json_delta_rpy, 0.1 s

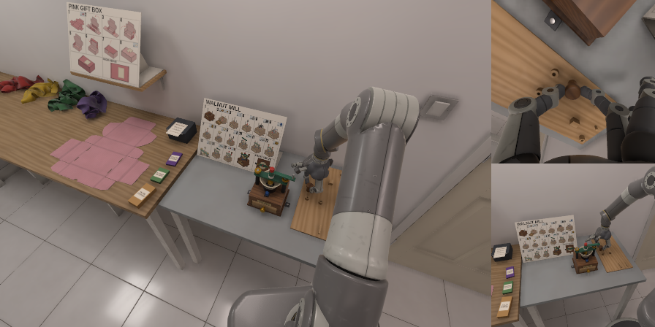R 634 -172 58, 4 1 -100, 98 21 4, 25, tips 0 -26 176, 30 119 162, 0 22 177, -30 119 162. Base. Camera 20 152 900, 67 -4 -74, -6 -100 0

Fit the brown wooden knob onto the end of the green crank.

{"arm": {"position": {"x": -0.7, "y": 4.0, "z": 16.1}, "grip": 0.06, "index": {"index_x": 0.0, "index_y": -2.2, "index_z": 2.0}, "ring": {"ring_x": 0.0, "ring_y": -2.8, "ring_z": 2.4}}}
